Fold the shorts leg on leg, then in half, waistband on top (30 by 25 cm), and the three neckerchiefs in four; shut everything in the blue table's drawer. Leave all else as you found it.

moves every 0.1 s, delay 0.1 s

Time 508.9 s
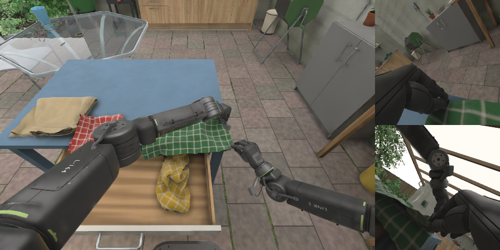C550 R546639337453550573473413542000t513538605i518544606m504538605r490539603l477540592e615593254 L540636369512598514437518425000t512467605i521460605m503459606r490461602l477460592e458583305 E500550

hold
hold
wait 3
L499501501t502482493i495509496
L499503503t501490496i496504498m500500498r499495501l498495501
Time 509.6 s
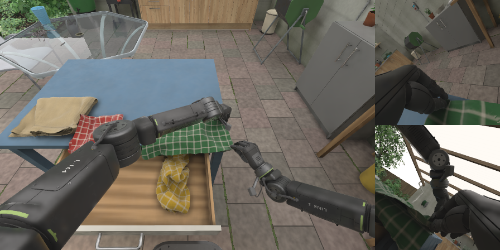C550 R546640337453550573473413542000t513538605i518544606m504538605r490539603l477540592e615593254 L540636369512598514437518424000t512467605i521459605m503459606r490461602l477460592e458584305 E500550

L499504504t501502498i499494500m500491499r499487501l498490501
L499504504t502510499i500486501m500486500r500485500l499486500
L499503503t502511500i500486500m500487500r501490500
Lm500493500r500493500l501494499
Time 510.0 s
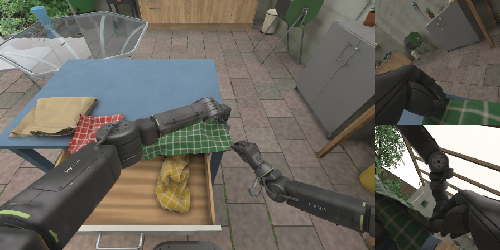C550 R546640337453550573473413542000t513538605i518544606m504538605r490539603l477540592e615593254 L540638371512598513437518424010t512472604i518450606m503448606r489448602l476448592e460584304 E500550

Li500497500m500498500r500497500l501495500
Lt500501500
hold
hold
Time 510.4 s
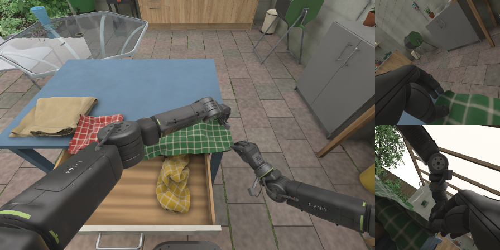C550 R546640337453550573473413542000t513538605i518544606m504538605r490539603l477540592e615593254 L540638371511598514437518424021t513477604i518444606m503444606r490444602l477442592e461584304 E500550

L499489500t500505501i500495500m500495500r500494500l500495500
L498479501t500507501i500493500m500494500r500493500l500493500
L498470501t500506500r500494500
L497468501
L496471500
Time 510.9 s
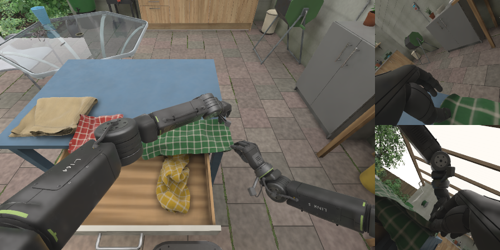C550 R546640337453550573473413542000t513538605i518544606m504538605r490539603l477540592e615593254 L540632372511598514437518424033t512483605i518438606m503438606r489437602l477436592e458581306 E500550

L494475499502499499500e489489506
L489479496503497498500
L484482493504496498500
L476483491504496497500
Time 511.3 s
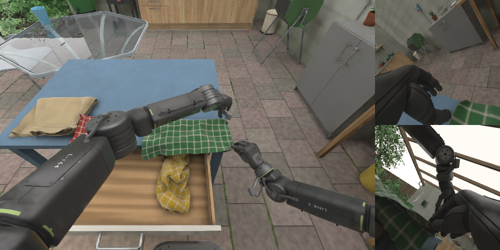C550 R546640337453550573473413542000t513538605i518544606m504538605r490539603l477540592e614593254 L538624371512598516439520424034t512484604i518437606m503438606r489437602l477435592e453578308 E500550

L470484488504496497500
L463485485505495496500
L458487482505495496500
L453489479505495496500e447507489
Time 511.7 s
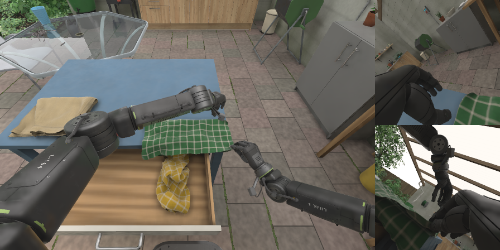C550 R546640337453550573473413542000t513538605i518544606m504538605r490539603l477540592e615593254 L528619368515596522444527422034t512484604i518437606m503438606r489437602l477435592e438580306 E500550

L450490477505495496500e447506486
L449492476505495497500
L449494475505495497500
L451497475505495497500
